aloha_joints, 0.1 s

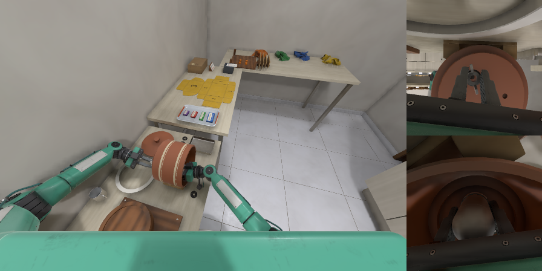R joints 10 3 -37 83 84 -43 122, 493 163 81, 19 96 -19, -90 25 37, 49. L joints 33 49 -53 69 128 -79 62, 530 299 78, -17 -89 -43, 96 -25 15, 19. Torso joints 701. Base. Head 0 48. Camera 133 2 770, 67 0 -75, 0 -100 0
[0.568, 0.858, -0.921, 1.200, 2.229, -1.375, 1.077, 0.18, 0.170, 0.047, -0.653, 1.442, 1.462, -0.753, 2.121, 0.45, 0.701, 0.000, 0.000, 0.000, 0.000, 0.838]

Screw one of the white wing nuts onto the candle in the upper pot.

[0.568, 0.858, -0.920, 1.200, 2.229, -1.375, 1.077, 0.00, 0.174, 0.041, -0.653, 1.433, 1.462, -0.751, 2.117, 0.36, 0.701, 0.000, 0.000, 0.000, 0.000, 0.838]
